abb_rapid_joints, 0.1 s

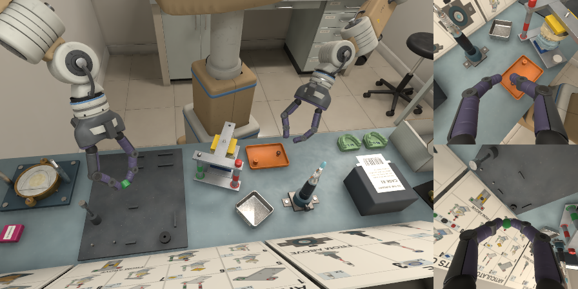R joints 62 81 -97 121 -32 -34 -9, 354 -419 169, 48 1 -88, -45 87 -23, 12, tips 0 -13 146, 0 16 147. L joints 37 30 -78 98 -25 -30 142, 360 31 103, 32 -59 -74, -88 -48 0, 12, tips 0 15 146, 0 -14 147. Torso joints 708. Base. Camera 677 -377 630, -55 30 -78, 44 90 4
T_ROB_R: MoveAbsJ [62.3,80.8,-97.4,120.7,-32.0,-34.0,-9.2], vmax, fine, tool0;
T_ROB_R: g_MoveTo 11.9;
T_ROB_R: Set_thumb [0.0,-12.8,145.6];
T_ROB_R: Set_index [0.0,15.7,146.5];
T_ROB_L: MoveAbsJ [37.2,30.2,-78.1,97.9,-25.3,-29.7,142.3], vmax, fine, tool0;
T_ROB_L: g_MoveTo 12.5;
T_ROB_L: Set_thumb [0.0,15.0,146.4];
T_ROB_L: Set_index [0.0,-14.1,146.6];
Set_torso [708.1];
Set_base [0.0,0.0,0.0];

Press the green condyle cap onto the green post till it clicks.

T_ROB_R: MoveAbsJ [63.3,81.8,-103.0,123.2,-22.9,-32.4,11.4], vmax, fine, tool0;
T_ROB_R: g_MoveTo 0.0;
T_ROB_R: Set_thumb [0.0,-2.7,141.5];
T_ROB_R: Set_index [0.0,-1.1,139.7];
T_ROB_L: MoveAbsJ [37.2,30.2,-78.1,97.8,-25.2,-29.7,142.2], vmax, fine, tool0;
T_ROB_L: g_MoveTo 12.3;
T_ROB_L: Set_thumb [0.0,15.2,146.4];
T_ROB_L: Set_index [0.0,-14.8,146.7];
Set_base [0.0,-0.2,0.0];
